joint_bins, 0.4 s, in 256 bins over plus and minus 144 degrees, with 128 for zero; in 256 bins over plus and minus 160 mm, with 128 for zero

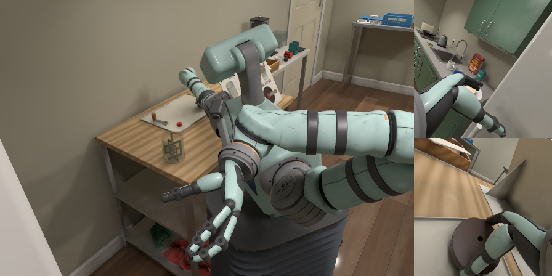R joints -13 63 85 36 34 -123 148, -100 -823 30, -4 -16 -99, -96 27 0, 81, tips 13 -16 101, 18 94 102, 3 92 105. L joints 58 147 -6 140 -127 91 -33, 392 363 470, 96 4 -27, 5 -100 5, 81, tips 13 10 103, 18 -89 104, 3 -89 105. Torso joints 180. Base. Camera 456 650 779, -30 -80 -53, -93 37 -4

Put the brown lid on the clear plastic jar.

130 119 127 156 133 117 121 255 128 128 128 128 128 128 128 128 128 128 128 128 128 128 128 128 255 128 128 128 128 128 128 128 128 128 128 128 128 128
